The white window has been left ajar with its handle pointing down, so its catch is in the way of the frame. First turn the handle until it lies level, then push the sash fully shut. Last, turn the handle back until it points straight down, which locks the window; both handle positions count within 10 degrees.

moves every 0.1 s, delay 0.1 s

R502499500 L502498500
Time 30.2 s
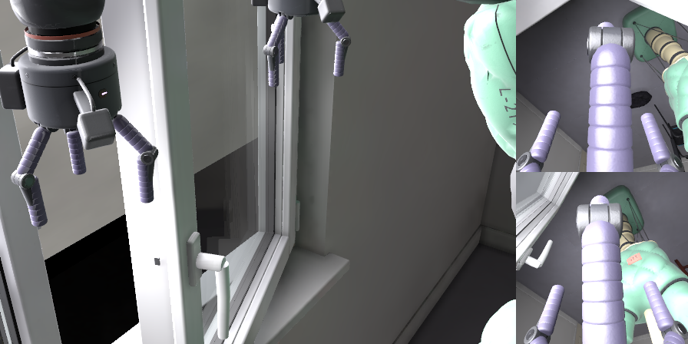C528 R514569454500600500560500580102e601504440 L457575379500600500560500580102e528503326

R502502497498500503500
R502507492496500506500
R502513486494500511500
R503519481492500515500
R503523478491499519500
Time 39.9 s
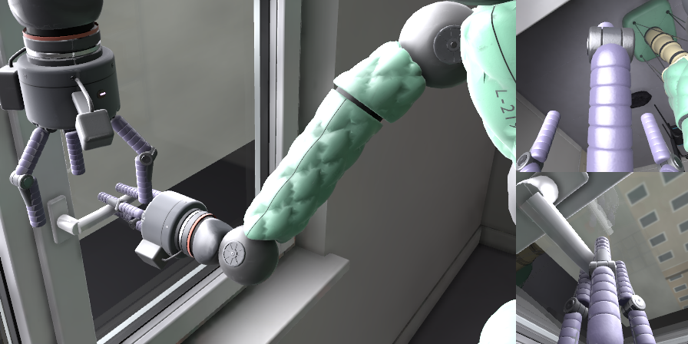C528 R447613443419500558501400501025e556549423 L457575378500600500560500580102e528503326

R499503503491499506500
R498508503485499510500
R498514502479500514500
R497520501476500516500
R496524500474499516500
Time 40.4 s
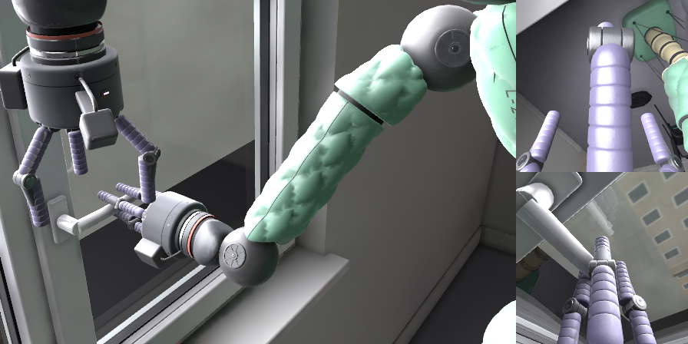C528 R447613443419498558508401509027e555551423 L458574378500600500560500580102e528503326

R496525498474499516500
R495524497474499515500
R494524495474498515500
R493523493474498515500
R493522491474498515500
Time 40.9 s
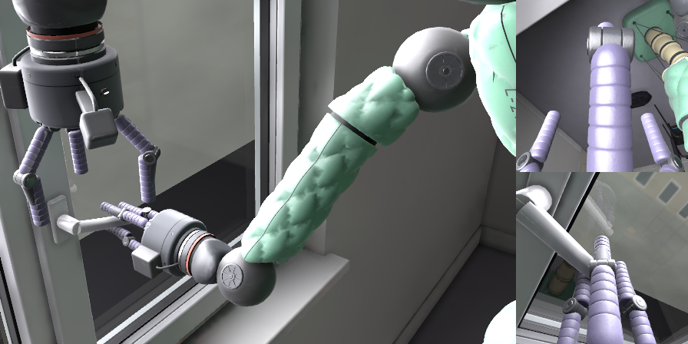C528 R446621442419498559531413539028e552558421 L458574378500600500560500580102e527503327

R492521489475498515500 L500499500
R491519487475498515500
R490518486475497515500
R489516485475497515500
R489515484476497515500
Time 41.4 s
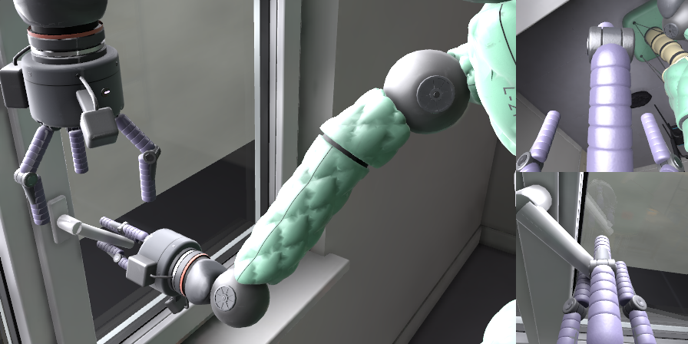C528 R444627439420499560547437562028e549564418 L458574379500600500560500580102e527503327

R488513482476497515500
R487512481476497516500
R486510480476497516500
R487507480477497515500
R486505479477497515500
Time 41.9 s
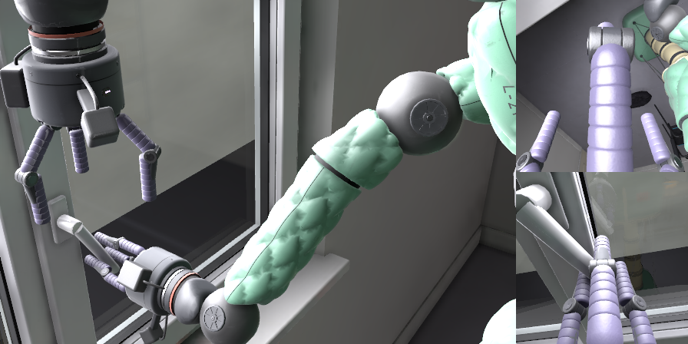C528 R441632434420499560557470576028e547569414 L458574379500600500560500580102e527503326

R485503479477497515500
R485501479478497515500
R486499480480497514500
R486498482483498513500
R488496484486498510500
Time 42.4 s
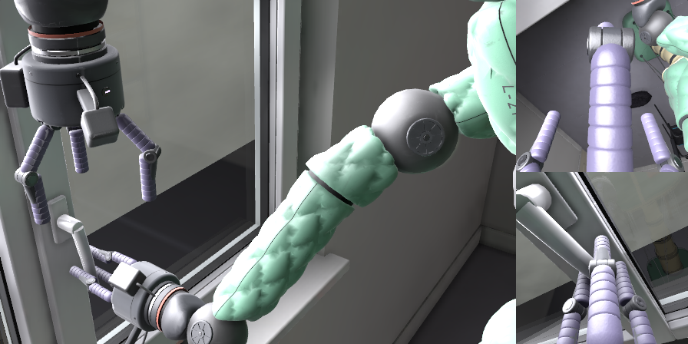C528 R437634430420500560560501580028e546572411 L458574379500600500560500580102e528503326

R490496486490498508500
hold
hold
hold
R492496490495497505540
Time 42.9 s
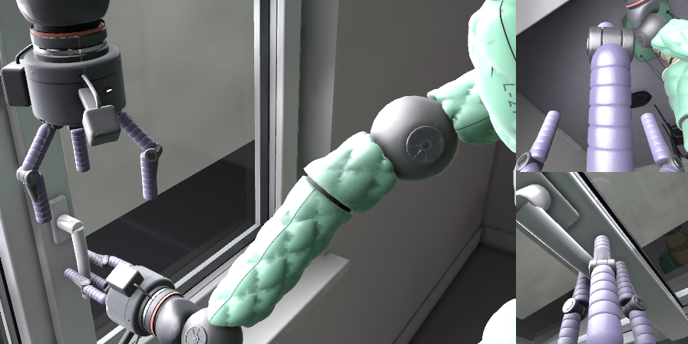C528 R436634428420500560560511580028e545574410 L458574379500600500560500580102e528503326

R494499491498497502540
R497499493502497500540
R499499495504497498540
R503504498505498496540
R507508499504499496540
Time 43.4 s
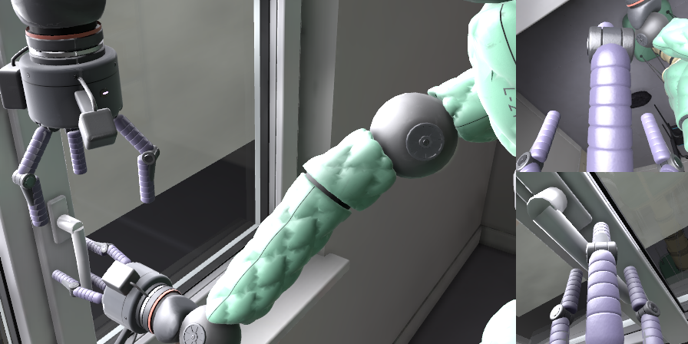C528 R435633427419499558558504581073e545572410 L457575378500600500559500580102e528503326

R511504501503500497527
R518501498502500498500
R524500491
R532499480
R539500472
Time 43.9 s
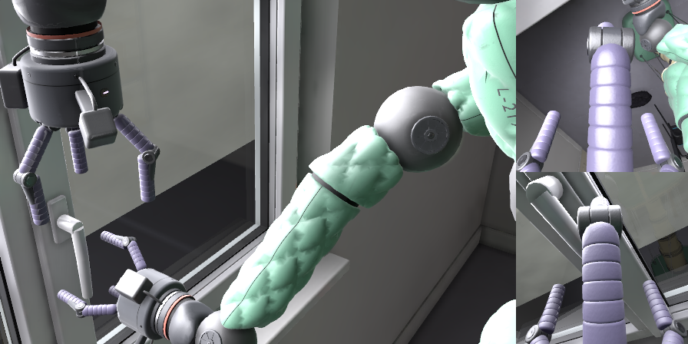C528 R441634425419500558558500581100e547570410 L458574379500600500560500580102e528503326

R544500468 L500498498
R545499469 L501498499
R540499474
R531499481
R519499490
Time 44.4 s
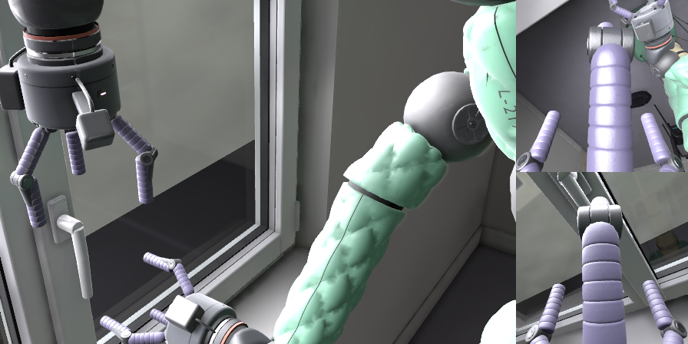C528 R458634412418500558558500582100e554564403 L457574378500600500560500580102e528503326

hold
hold
hold
hold
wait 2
R502498500
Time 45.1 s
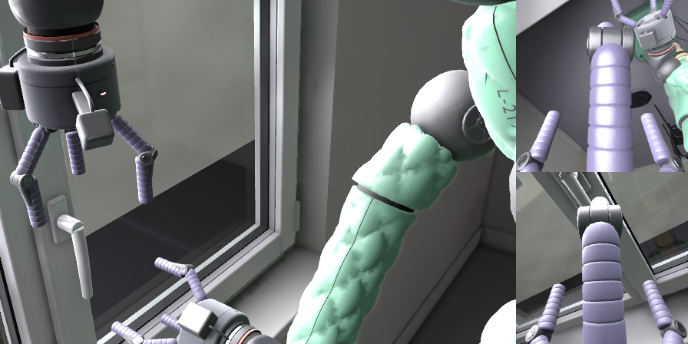C528 R461634410419500558558500581100e555563401 L457575378500600500560500580102e528503326

R503497500
hold
hold
hold
R502498500
hold
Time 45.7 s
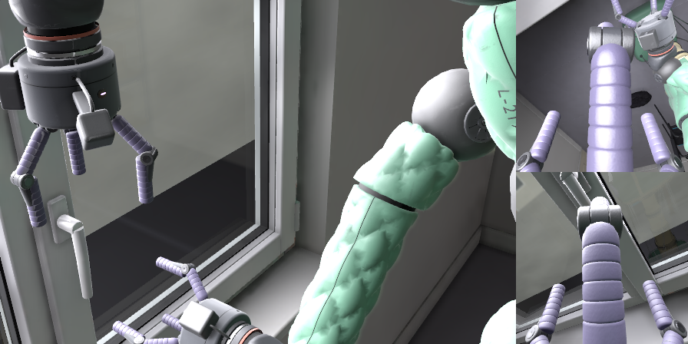C528 R462634410419500558558500581100e555562401 L457575378500600500560500580102e528503326

hold
hold
hold
hold
hold
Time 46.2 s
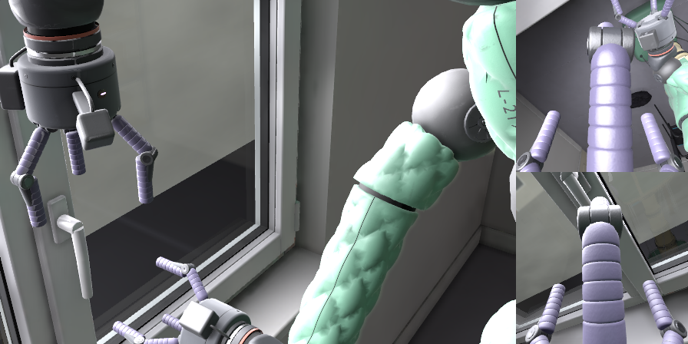C528 R462634410419500558558500581100e555562401 L457575378500600500560500580102e528503326

done
